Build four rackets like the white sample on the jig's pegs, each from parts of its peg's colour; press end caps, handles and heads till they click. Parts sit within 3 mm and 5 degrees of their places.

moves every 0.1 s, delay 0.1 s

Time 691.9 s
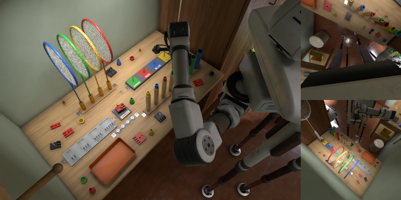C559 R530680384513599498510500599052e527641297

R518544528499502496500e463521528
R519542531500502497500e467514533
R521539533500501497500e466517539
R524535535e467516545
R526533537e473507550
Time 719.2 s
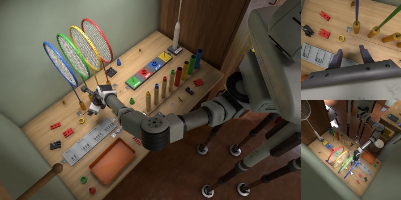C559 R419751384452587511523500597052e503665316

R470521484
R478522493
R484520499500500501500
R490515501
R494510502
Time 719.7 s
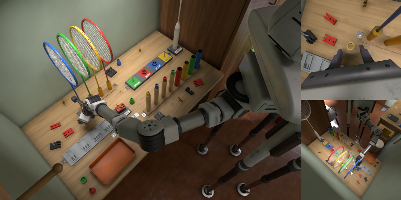C559 R407762378452587512524500597052e500675319

R497504501
hold
R500500500
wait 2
R499503500
R498506499
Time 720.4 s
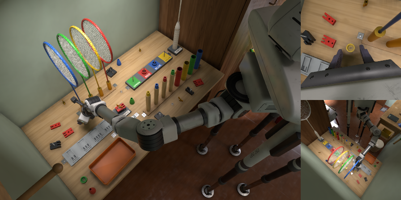C559 R406763378451587512524500597052e499678320

R496510499
R495513499
R494514501
R494512501
R495508501
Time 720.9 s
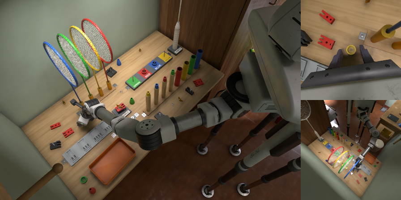C559 R403769378451587512524500597052e499682322

R497506501
hold
R499501500
hold
R500500500
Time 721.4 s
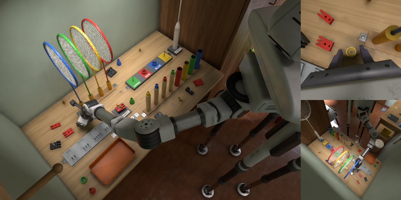C559 R402771378451587512524500597052e498684324

R500500500500500500468
R500500500
R500500500
hold
hold
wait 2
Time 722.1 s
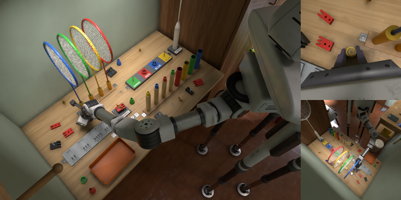C559 R402771378451587512524500597030e498684324

hold
R500499500
R501495500
R502489500
R504481499
R506474500
R510470505500501500500
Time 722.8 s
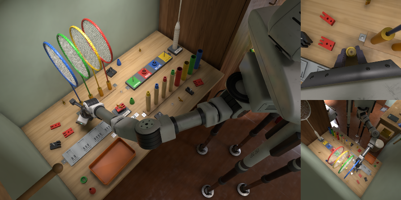C559 R403767378451586511524501597030e498681322

R516470511500502499500
R524473520500503499500
R531476527
R537480534500502500500
R539483538500503500500
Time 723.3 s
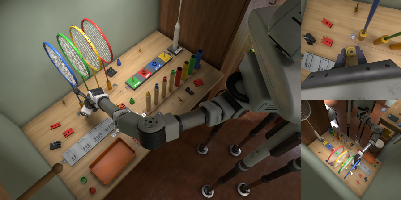C559 R413753386452587513527501596030e501669319

R540487540500503500500
R540489541500503499500
R541491541500503499500
R541491541
R540492541500502500500
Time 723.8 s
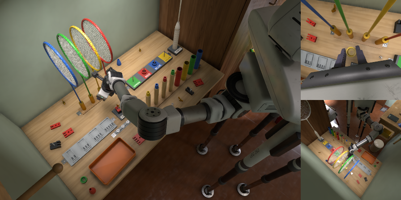C559 R433746406452587515531501595030e500660324

R540493541500503500500
R540493541500503500500
R540493542500503500500
R540494542500503500500
R540494541500503499500
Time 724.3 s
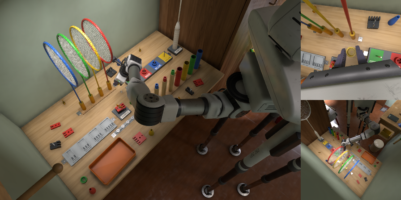C559 R454742427453586517535501594030e498656336

R540494541
R540494542500502500500
R540495542500503500500
R540495542500503500500
R540495542500503500500
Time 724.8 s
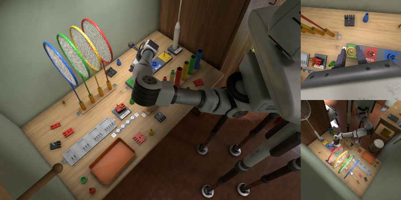C559 R474739449454587519540501592030e496655354

R540496542500503500500
R540497542
R540499542501502500500
R541500542501503500500
R540502541500503500500
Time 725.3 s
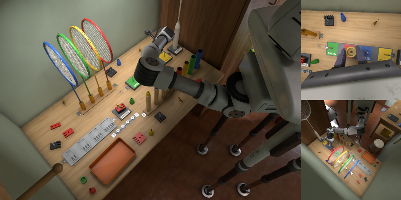C559 R495737470455587522543500590030e498656376

R540505541500502500500
R539509540500502500500
R535514536500502500500
R529519530500502500500
R520522521
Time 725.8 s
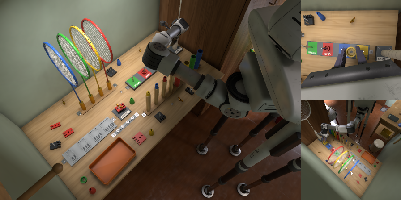C559 R515741491456587523547500588030e505662399

R512523513501501500500
R506518506
R502512502500501500500
hold
hold
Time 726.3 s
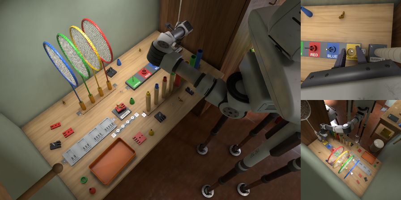C559 R521750497456587524548500588030e509668407

hold
R499505501
R499511501
R499514501
R500513501
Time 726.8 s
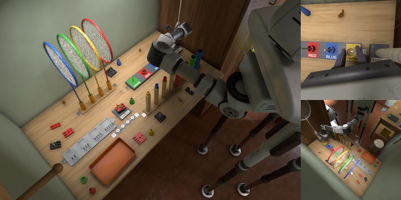C559 R520753498456587524549500587030e509670408

R500517500
R500522500
R500524500
R500523500
R499519500
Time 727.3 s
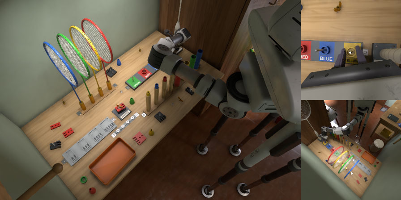C559 R520764498456587524549500587030e510675410

R499515501
R498514501
R498516501
R498517501
hold
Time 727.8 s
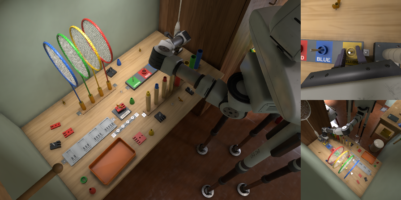C559 R520766498455586524548500588030e510678411

hold
R499510500
R500505500
R500501500
R500498500
R500497500
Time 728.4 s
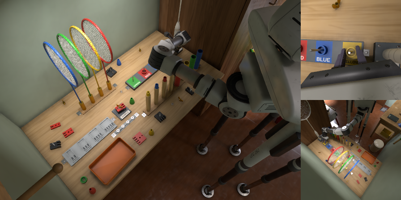C559 R520767498455586524548500588030e510678410

hold
hold
R501499500
R501501500500500500522
hold
hold
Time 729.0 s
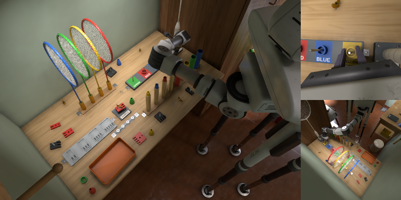C559 R520767498456586524548500588030e510678410

hold
hold
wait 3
R501496499
R503491497
R505484493499500498500
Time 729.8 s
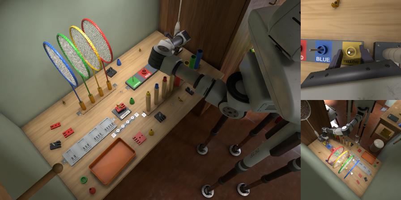C559 R521766498456587524548500587052e510678410

R505479489498500496500
R499473482497499494500
R491471473496498493500
R481471465496498493500
R474474459497497494500
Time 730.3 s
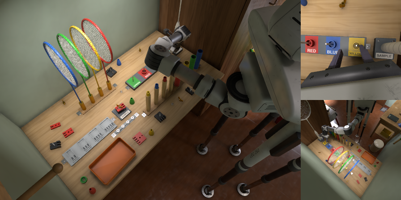C559 R521755490462590520547500588052e506670402

R470478456497496495500
R470481454497496495500
R470485453498495496500e486489447
R470487451498495497500
R470490450499495498500
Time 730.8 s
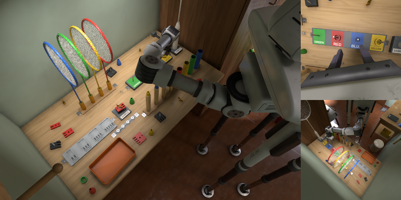C559 R506744467470594514542500591052e497661378

R471491449499494498500
R472494448499494498500
R473495448499494499500
R474497447499494499500
R475498447499494499500
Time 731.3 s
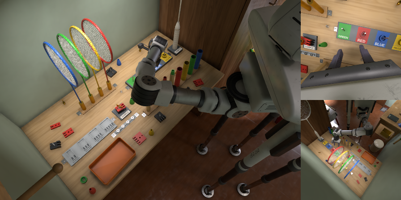C559 R492740441472595510533500594052e496656350

R475499447500493500500
R475499446500493500500
R475500446500493500500
R475501446500493500500
R476502446500494501500e519509455
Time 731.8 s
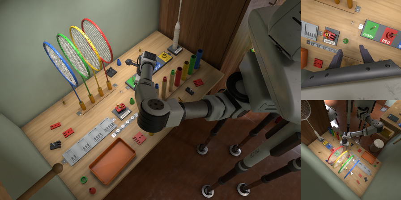C559 R479739413471596507522500598052e502653325

R476502446499494501500e520517452
R476502446499493501500e521516458
R475502446500493501500e524506464
R476502446500493501500
R476503446500493501500
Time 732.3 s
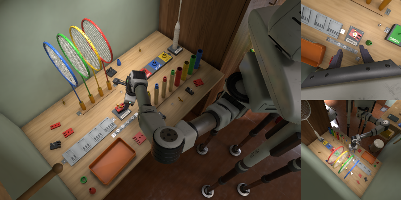C559 R467740386469595503510500599052e513658302

R475503446500493501500
R474503447500493502500
R474503447499494502500
R474504447499494501500
R474504447500493501500
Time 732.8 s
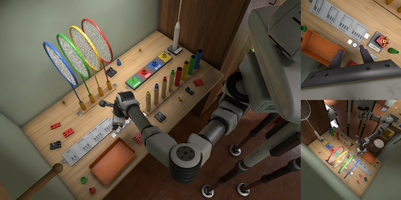C559 R454741358467594499498500600052e525659290

R474504447500493502500
R473504447500494502500
R473506448500494501500
R473508448500493501500
R472510449499493501500
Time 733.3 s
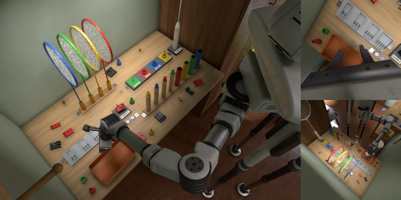C559 R441744331466594496487500599052e531663284

R472514451499493501500
R473518455500494501500
R475523463500494500500
R478526471500495500500
R483528483499496500500
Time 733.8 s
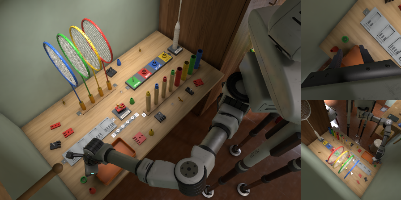C559 R427752307466594492476500597052e529672284

R489526491
R492518498500499500500
R496511498
R498505500
hold
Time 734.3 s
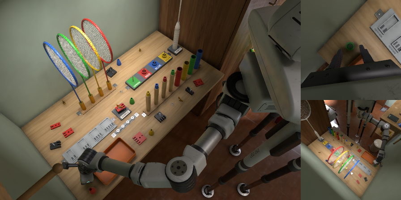C559 R421763301467594491472500596052e524680287

hold
hold
R499503499
R499506498
R497511497
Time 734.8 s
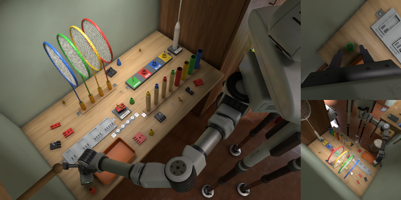C559 R421764301467594490472500596052e524680287

R496514497
R495515498
R496513499
R497509499
R498507499
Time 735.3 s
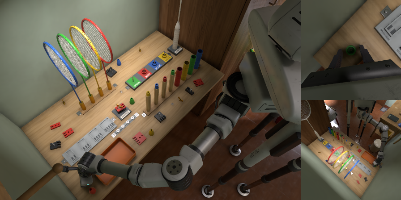C559 R419770300467594490472500596052e522685289

hold
hold
hold
R500500500499501500468
hold
R500500500500500500500
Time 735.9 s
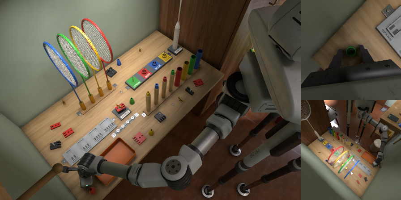C559 R419772300467594490473501596052e521686290

R500500500
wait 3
R500500500
R500499500
R501495500
R501489500
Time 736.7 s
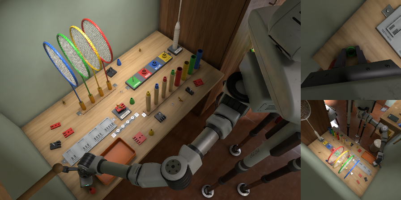C559 R419771300467594490472500596030e521686290

R502481501
R504474503
R506470509
R509470516
R513472528
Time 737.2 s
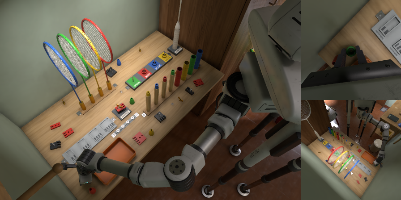C559 R420761301467594490472500596030e523679288

R516475538
R519479546e502481501
R520483550e498485504
R520486552
R519488553
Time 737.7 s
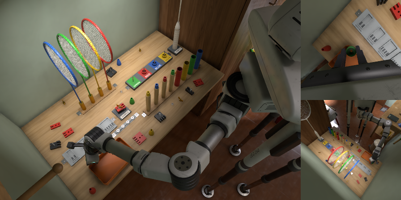C559 R428749321467594490472501596030e525669287

R520490554
R519490554
R519491554
R519492554
R519493554
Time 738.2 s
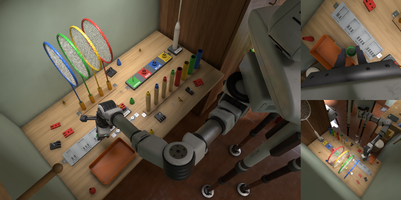C559 R438743348467594490472501596030e519662294

R518493555
R518494554
R518494554
R518494554
R518495555
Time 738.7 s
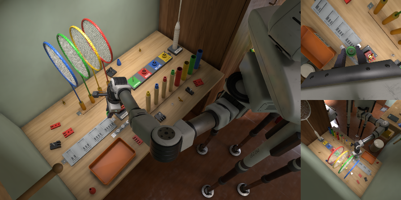C559 R448740376467594490472501596030e510659307

R519496555
R519496555
R519497555
R518498555
R519500554
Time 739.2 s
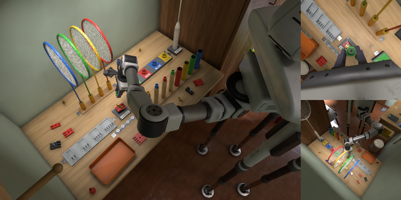C559 R457738404467594490472500596030e500658327

R519501554
R519505554
R519508552
R518514546
R515519539
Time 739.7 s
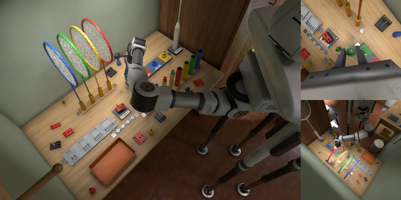C559 R467739432467594490472500596030e494661351

R510523527
R506523516
R503517507e498515506
R501511503e499509503
R500505500e500503500
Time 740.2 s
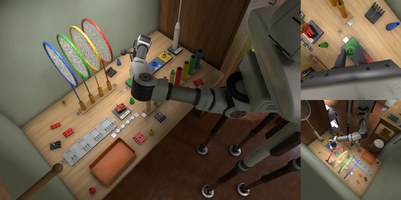C559 R472750445467594490472500596030e493669364

Re500501500
R500500500
hold
R500502500
R500505499
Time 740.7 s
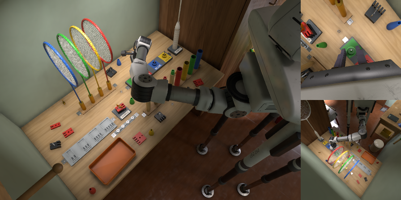C559 R472751445467594490472500596030e493670365

R499510499
R499513499
R500513500
R500517500
R500522500
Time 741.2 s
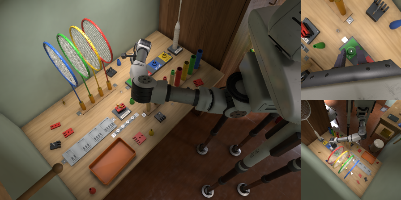C559 R471756445467594490472500596030e493672365

R500525500
R500523500
R500519500
R499515500
R498513500
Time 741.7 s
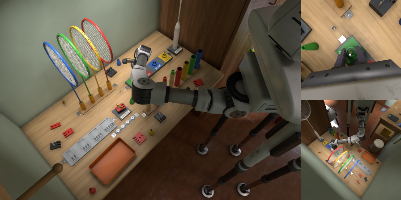C559 R471766445467594490472500596030e493678367

R498516500
R498517499
hold
hold
R499508500
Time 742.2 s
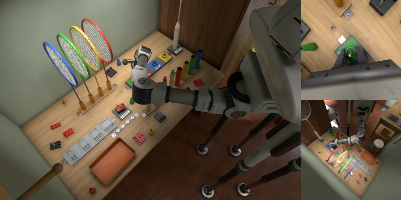C559 R471768445466594490472500596030e493679367

R500504500
R500501500
R500498500
R500497500
hold
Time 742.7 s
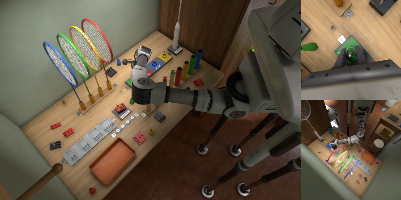C559 R471768445466594490472500596030e493679367

hold
R500499501
R500501501500500499522
hold
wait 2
R501502500500500500500
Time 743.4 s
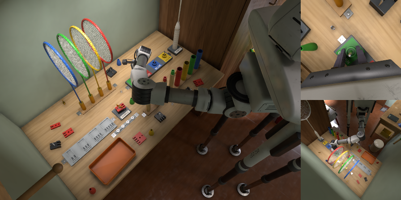C559 R471768445467594490472500596038e493679367

hold
hold
hold
R502497500500500499496
R504491500
R508480499501499498500
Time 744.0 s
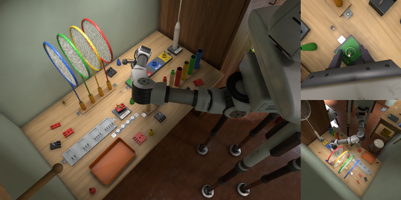C559 R472767445467594490473500596052e493679367

R512470498501498497500
R518461494501497495500
R523455489501497494500
R527453483502497493500
R529453479502497493500
